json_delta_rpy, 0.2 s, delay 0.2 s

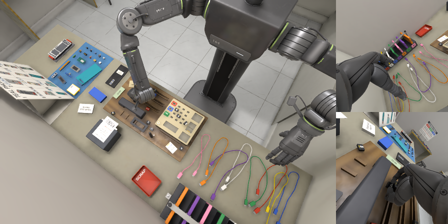R 497 -297 853, 0 0 -100, -7 -100 0, 5, tips 15 26 90, 15 50 91, 6 37 57, -8 33 52, -18 33 46. L 424 332 1129, 0 0 -100, -100 0 0, 81, tips 13 10 103, 18 -89 104, 3 -90 105, -11 -90 102, -24 -88 86. Base. Camera 711 111 1738, -28 -23 -93, -58 81 -3

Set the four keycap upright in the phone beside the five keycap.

{"right": {"position": {"x": -10.8, "y": 52.8, "z": 10.3}, "rotation": {"roll": 0.0, "pitch": 0.0, "yaw": 17.0}, "grip": 0.00, "ring": {"ring_x": 0.1, "ring_y": 0.8, "ring_z": -2.2}, "little": {"little_x": -0.3, "little_y": 1.1, "little_z": -0.8}}}
